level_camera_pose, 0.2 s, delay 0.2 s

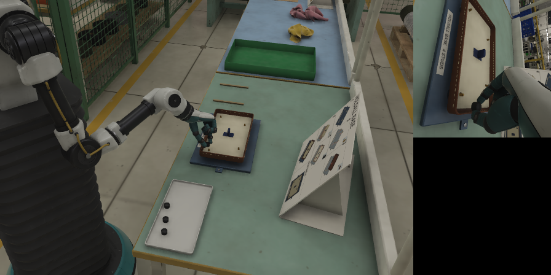R 23 802 1087, 33 89 -32, 68 1 73, 5, tips 15 32 124, 16 61 126, 7 44 69, -10 41 61, -21 40 55. Base. Camera 1687, 2 58 81, 100 -3 0
R506700522533589468568501573005t500500500i500500500m500500500r500500500l500500500 B500500500

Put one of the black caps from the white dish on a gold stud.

R510700543542589481541500591000t500507498i501492497m500500498r500501498l500501498
